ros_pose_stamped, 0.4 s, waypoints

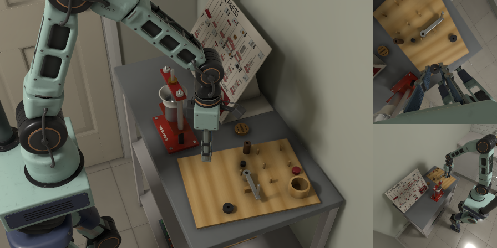R 420 -70 140, 1 -1 -100, -45 -89 1, 27. Base. Camera 82 -848 1089, 24 66 -71, 94 -35 -1
pose: {position: {x: 0.4205, y: -0.0701, z: 0.1401}, orientation: {x: 0.973, y: -0.230, z: 0.004, w: 0.004}}
gripper: {position: 0.0268}
base: {forward: 0.0000, left: 0.0000, turn_left: 0.000}

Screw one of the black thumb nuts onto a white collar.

pose: {position: {x: 0.4112, y: 0.0338, z: 0.2473}, orientation: {x: 1.000, y: -0.028, z: 0.001, w: -0.001}}
gripper: {position: 0.0165}
base: {forward: -0.0001, left: -0.0001, turn_left: 0.000}
